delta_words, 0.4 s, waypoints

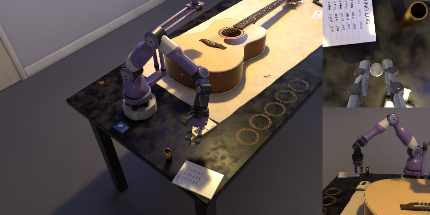R -2 878 774, -28 90 -33, -81 -3 58, 19. Camera 934, -9 66 74, 99 13 0

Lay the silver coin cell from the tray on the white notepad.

R left 5 down 1 near 57 tipaway 2 ccw 15 tipright 2 close 3
